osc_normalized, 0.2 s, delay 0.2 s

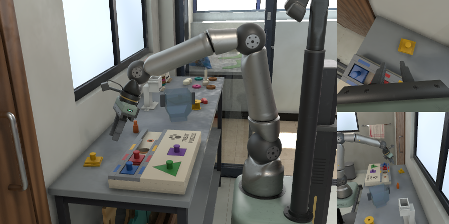R 530 148 117, 37 23 -90, 52 -85 0, 34. Camera 107 1162 569, 21 -92 -33, -98 -21 -3

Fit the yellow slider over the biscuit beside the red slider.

[0.198, -0.047, -0.082, -0.004, -0.008, 0.217, 0.38]
